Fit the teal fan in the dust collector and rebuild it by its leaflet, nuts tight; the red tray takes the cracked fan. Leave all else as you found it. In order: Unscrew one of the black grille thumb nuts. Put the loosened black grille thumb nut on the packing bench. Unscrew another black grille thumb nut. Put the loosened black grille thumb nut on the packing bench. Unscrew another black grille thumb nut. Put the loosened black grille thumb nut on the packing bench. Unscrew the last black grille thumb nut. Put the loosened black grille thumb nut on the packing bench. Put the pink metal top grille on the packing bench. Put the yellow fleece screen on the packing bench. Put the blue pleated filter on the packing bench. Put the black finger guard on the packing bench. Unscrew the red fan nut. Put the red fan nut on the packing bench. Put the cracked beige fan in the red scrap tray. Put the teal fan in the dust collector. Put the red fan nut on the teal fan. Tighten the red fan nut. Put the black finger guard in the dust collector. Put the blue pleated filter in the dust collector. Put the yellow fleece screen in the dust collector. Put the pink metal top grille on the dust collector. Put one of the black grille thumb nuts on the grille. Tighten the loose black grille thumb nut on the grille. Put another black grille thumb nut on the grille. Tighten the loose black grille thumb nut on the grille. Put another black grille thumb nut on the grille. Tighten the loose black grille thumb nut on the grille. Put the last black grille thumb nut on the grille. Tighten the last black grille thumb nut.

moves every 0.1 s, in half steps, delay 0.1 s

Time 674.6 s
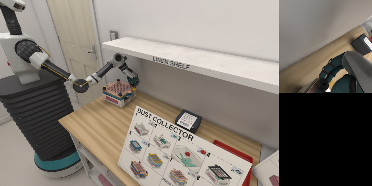C534 R490633482500600500597500474019t514530624i524564625m506565625r490540561l479540555e401619456

R497496497500390500500
R496496499500384500500t500497500i500502500
R498496499502390501500t500497500i501501500m500501501r500500502l500500502
R498496499502398501500t500497501i501501500r500501503
R498494499502402501500t500503501i501496500m500497501r500501505l501499504
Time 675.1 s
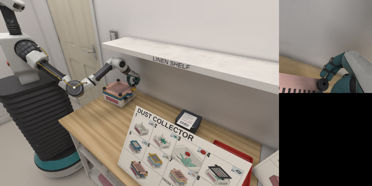C534 R490633482500600499579501562028t515526624i523569625m506569624r490540562l478540556e403612432

R498494499502404501500t500503501
R500494500504414502500t500505500m500496500r500500502
R497496501504444501500t500504500i500496500m500495500
R496494500502484501500t501504499i499499500m500499500
R496496500498536499500t501514496i499495499m500495498r500500498l500501498
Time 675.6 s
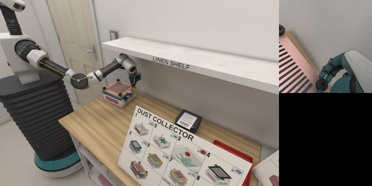C534 R490633481500600500524500597020t515529625i524564625m506564625r490540566l479539560e412602438

R496496500498574499500t502522492i498491497m500492496r500500497l500500497
R493496501501590498500t503524491i498489496m499490495l501500497
R495494502501594498500t503523492i498487496m499489496r500500497l501500497
R496494505500598500500r500500497
R496494505500606500500l500500498
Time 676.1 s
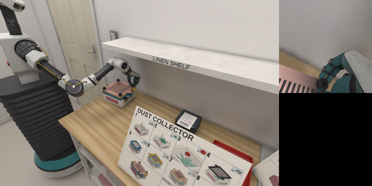C534 R490633481500600500579500562016t514532624i523563625m505563625r490540562l479539556e405609430

R496494505498612499500r500500497l500500498
R497494503498614499500t504521492i498489496l500500498
R496494505498602499500t502514496i499493498m500493498
R497494503498564499500t500503499i500498499m500498499r500500501l500500501
Rt500498500i500501500m500501500
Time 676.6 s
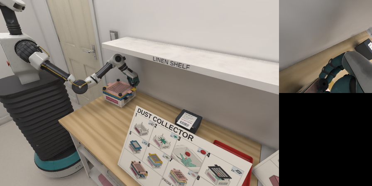C534 R490633482500600501597500475017t513532624i524563625m505564625r490540559l479539553e401619452

Rt501496500i500504500m500503500
Rt501494500i500506500m500506500r500500501l500500501
Rt501494500i500506500m500506500r500500502l500500502
Ri500503500m501503500l501499502
Rt501498500r500500502l501499502
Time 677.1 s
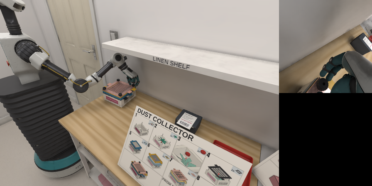C534 R489633482500600500596500471030t514525624i524570625m505570625r491540561l478539556e401619456

R498498499500468500500r500500502l500500502
R496498499500424500500r500500502l500500502
R496496494500394500500r500500502
R496494494502386501500r500500502l500500502
R496494499502390501500
